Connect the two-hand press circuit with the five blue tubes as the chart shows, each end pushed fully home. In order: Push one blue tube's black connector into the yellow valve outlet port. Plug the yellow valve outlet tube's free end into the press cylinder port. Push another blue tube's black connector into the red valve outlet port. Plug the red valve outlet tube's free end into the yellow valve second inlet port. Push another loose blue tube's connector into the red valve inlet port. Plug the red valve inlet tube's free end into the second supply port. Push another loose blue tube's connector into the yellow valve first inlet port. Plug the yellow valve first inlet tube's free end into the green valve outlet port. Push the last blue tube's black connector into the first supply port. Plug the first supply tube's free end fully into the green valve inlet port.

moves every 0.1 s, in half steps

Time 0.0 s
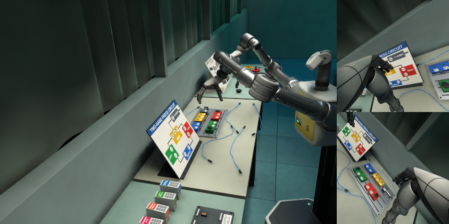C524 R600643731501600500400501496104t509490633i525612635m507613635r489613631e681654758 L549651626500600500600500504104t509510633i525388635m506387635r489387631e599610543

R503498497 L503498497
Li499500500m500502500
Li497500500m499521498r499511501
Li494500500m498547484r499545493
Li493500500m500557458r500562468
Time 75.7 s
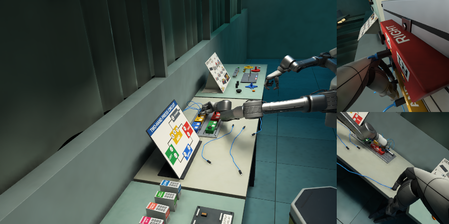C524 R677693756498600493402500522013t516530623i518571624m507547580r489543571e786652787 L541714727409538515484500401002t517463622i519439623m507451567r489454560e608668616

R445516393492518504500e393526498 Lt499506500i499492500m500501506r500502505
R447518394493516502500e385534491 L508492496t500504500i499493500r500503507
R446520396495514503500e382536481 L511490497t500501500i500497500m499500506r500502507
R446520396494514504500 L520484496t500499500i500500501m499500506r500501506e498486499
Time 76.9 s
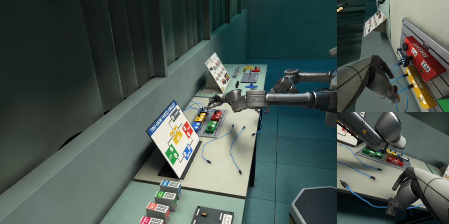C524 R640708686487597482417499556013t516530623i518571624m507547580r489543571e714671757 L554698711414551504496501400012t516469622i518429624m507453580r489457571e608645601

R448528398494520506500 L486472384500476468500e517438430
R450530403496520507500 L485474381501476471500e522448423
R457530414496520507500 L485476381501478473500e525462420
R466524432494518506500 L485478381503478473500e528466423
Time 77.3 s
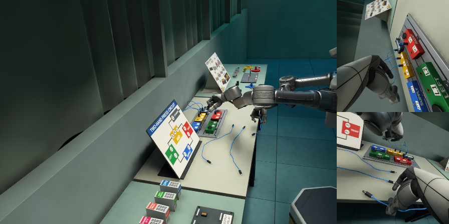C524 R628714665481596481426499568013t516530623i518571624m507547580r489543571e699677735 L551694685427568491513501401012t516469622i518429624m507453580r489457571e613634583

R478516453496514507500 L485478381504478474500
R489510475498508506500 L485480381504480474500
L485482381504480474500
L484486379506478475500
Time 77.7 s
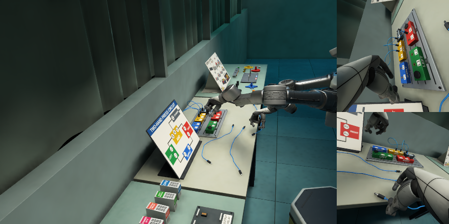C524 R624717658477595481431498573013t516530623i518571624m507547580r489543571e696679727 L548691658444581484528501404012t516469622i518429624m507453580r489457571e621629565

L484488379508476475500
L484490379510476472500
L484492383512474470500
L487496401513474473500
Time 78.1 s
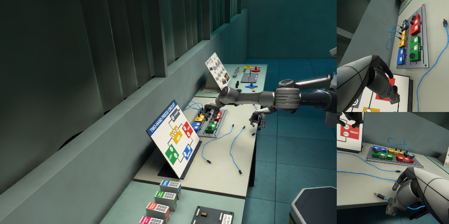C524 R625717658476595480431498573013t516530623i518571624m507547580r489543571e696679727 L545690632465592483545501411012t516469622i518429624m507453580r489457571e630628551

L491498427512478477500
L494498456507486485500
L499496483502494494500
hold
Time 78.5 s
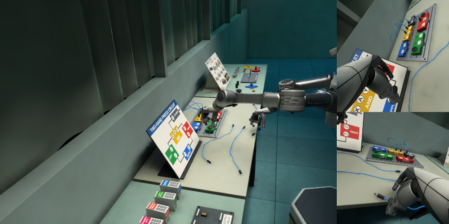C524 R624717658476595480431498573013t516530623i518571624m507547580r489543571e696679727 L544690621478597487555501416012t516469622i518429624m507453580r489457571e633628547

hold
L502498501
R497504495e494488494
R489514488e489476488
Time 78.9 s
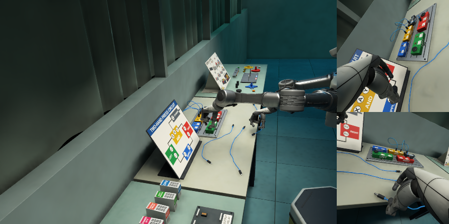C524 R624718658476595480431498573013t516530623i518571624m507547580r489543571e696678727 L544690621478597486555500416012t516469622i518429624m507453580r489457571e632628547

R484524484e487470483
R481534481e485472476
R485534482e487478477
R492526491e492488485
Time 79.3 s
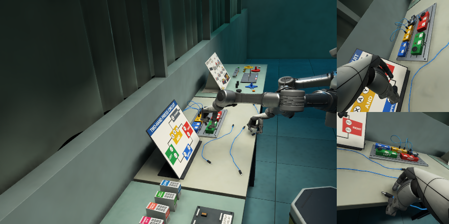C524 R620724654477595481431498573013t516530623i518571624m507547580r489543571e693672723 L544690621478597486555500416012t516469622i518429624m507453580r489457571e632628547

R499518497e496490492
R502512501e497486497
Re497488497
R502502501t500501500
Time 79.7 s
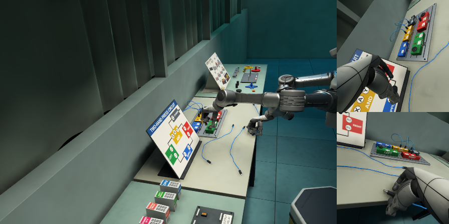C524 R619728654476595480431498573013t516530622i518571623m507547580r489543571e692670722 L544690621478597486555500416012t516469622i518429624m507453580r489457571e632628547

R502502501
Ri500499500
Ri500495500e499494497
R502502501
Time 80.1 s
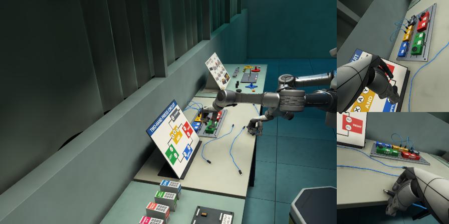C524 R619728654476595480431498572012t516530622i518569623m507547580r489543571e692669722 L544690621478597486555500416012t516469622i518429624m507453580r489457571e632628548

Ri500496500e499492497
Ri500496500
Ri500496500
Ri500496500
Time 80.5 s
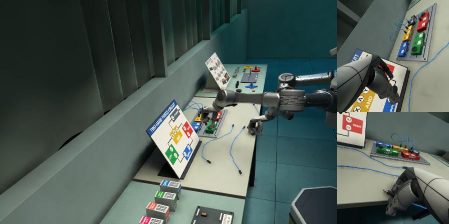C524 R619728653476595480431498572010t516530622i519565623m507547580r489543571e692667722 L544690621478597486555500416012t516469622i518429624m507453580r489457571e632628548

Ri500496500
Ri500496500
Ri500496500
Ri500496500
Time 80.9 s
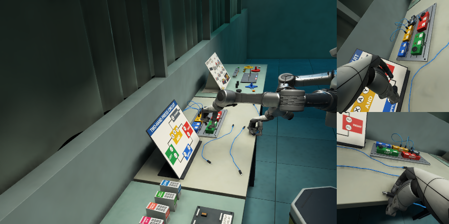C524 R619728653476595480431498572007t516530622i519560623m507547580r489543571e692667722 L544690621478597486555500416012t516469622i518429624m507453580r489457571e632628548

Ri500496500
Rt500504499i500498498
Rt500505499i500497498m500500498r500500498
Rt500505499i500498499m500500497
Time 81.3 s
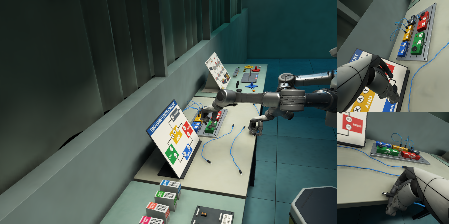C524 R619728653476595480431498572005t516530622i520557622m507547580r489543571e692667722 L544690621478597486555500416012t516469622i518429624m507453580r489457571e632628548

Rr500501498
Rm500500498r500501498
hold
hold
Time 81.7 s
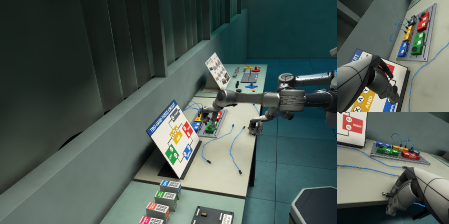C524 R619728653476595480431498572005t516531622i520556623m507547577r489544568e692667722 L544690621478597486555500416012t516469622i518429624m507453580r489457571e632628548

R501498503e499494497
R501492503e497478497
R499480502500500500500e494458494
R499468502501498498500t500505499i500497498e496444494 Le498496506
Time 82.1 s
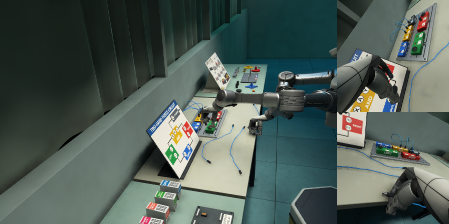C524 R619726654476595480431498573004t517532622i520557623m507547577r489544568e691662722 L544691621478597486555500416012t516469622i518429624m507453580r489457571e632629548

R493448508506490494500t500505499i501496498m500500499e498436499
R484430516512482489500t500506499i501495498r500500499e501432498
R475424523518474485500t500506499i501494498m500500498
R470426528525468481500t500507498i501493497r500500499
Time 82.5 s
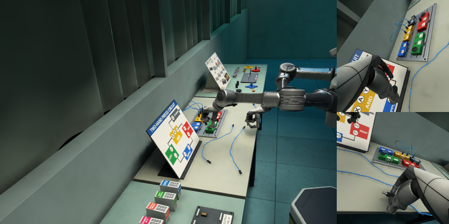C524 R616713657486598486422498563002t517533622i520556623m507547575r489544567e691647722 L544690621478597486555500416012t516469622i518429624m507453580r489457571e632628548

R465430530530462480500t500508498i501492496r500500499
R461436533532460481500t501509498m500500499
R460446537533462484500t500509498r500500499
R459454539534462486500t501509498
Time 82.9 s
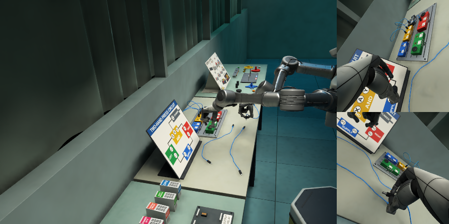C524 R607700665502600508407499538001t517534622i520555623m507547574r489544566e692635717 L544690621478597486555500416012t516469622i518429624m507453580r489457571e632628548

R456460542537460491500t500508498i501492496
R456466544536460493500t500509497i502490495
R456472544537460496500t500510497i502489494m500500499r500501499e494520487
R456478544538460500500t500511496i502488493e491540497
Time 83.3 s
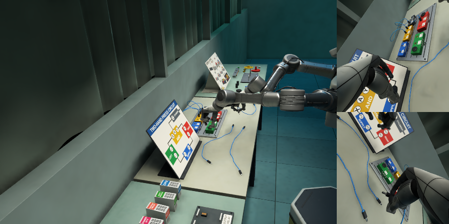C524 R598693675503595532401499512000t517535622i520555624m507547574r489544566e691633712 L544690621478597486555500416012t516469622i518429624m507453580r489457571e632628548

R454486548537460502500t501512496e494532500
R456492549537460504500t501513496i502487493m500500499r500500499e497516501
R459498547537460508500t501514495i499487492e498510506
R461504548537460510500t501514495i501486491m500501499e500526519
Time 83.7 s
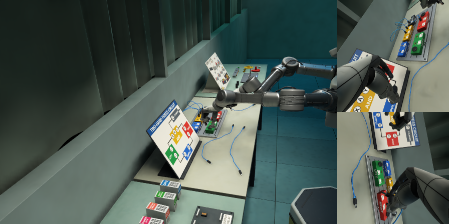C524 R585690687486580559403499477000t517535622i520555624m507547572r489545564e691637714 L544690621478597486555500416012t516469622i518429624m507453580r489457571e633628548

R461508548536460512500t501515494m500501499r500500499
R460516550535460516500t501516494i503485490
R465520547532460517500t501517494i503484489m500500499
R469526542532458519500t502517494i504483489r500501499
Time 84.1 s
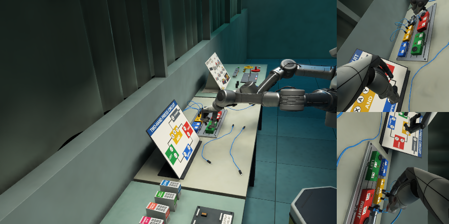C524 R575692698460560569414500450000t517535622i520555624m507548571r489545563e692643721 L544690621478597486555500416012t516469622i518429624m507453580r489457571e632628548

R471532543530458523500t501518493i503483488m500500498
R474540540526460523500t502519492i504482487
R477546537520466522500t502519492r500500499
R479550531515472518500t502520492i504481486
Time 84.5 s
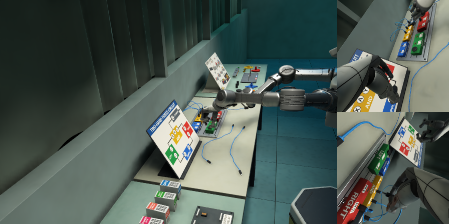C524 R567699707433537564431500428000t517535622i520555624m507548569r489546562e695658730 L544690621478597486555500416012t516469622i518429624m507453580r489457571e633628548

R487542521509484511500t502521492i505480486m499500499
R494530513504492506500t502522491i505479485r500501499
R499514504t502522491
Rt502522491m500501499
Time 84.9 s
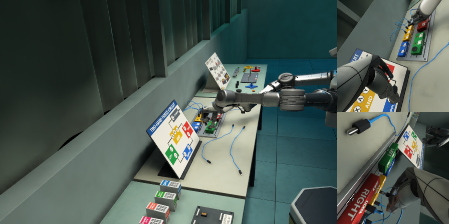C524 R563706710426531560437500422000t517535622i520555624m507548569r489547561e696670731 L544690621478597486555500416012t516469622i518429624m507453580r489457571e633628547

Rt502522491
Rt502522491
R504498501t502522491
R502504501497500501500t502522491
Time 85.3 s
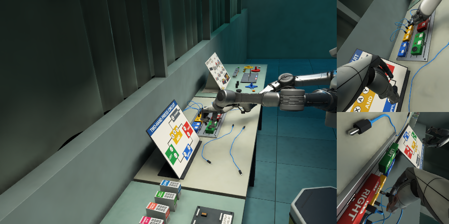C524 R563706710426531560437500422001t517535622i520555624m507549568r489547561e696670731 L544690621478597486555500416012t516469622i518429624m507453580r489457571e633628548

R499510497t502522491
R497512495497500503500t502522491
R499514496497500503500t502522491
R501514498t502522491
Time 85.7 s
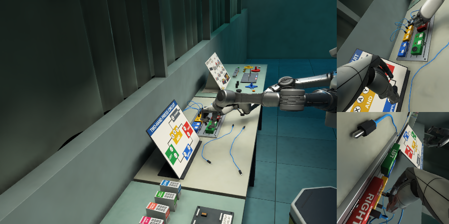C524 R562709710426531559437497422001t517535622i520555624m507549568r489547561e696675729 L544690621478597486555500416012t516469622i518429624m507453580r489457571e633628548

R502510501t502522491
R504510499t502522491
R504508499t502521491
R504508499t502521491
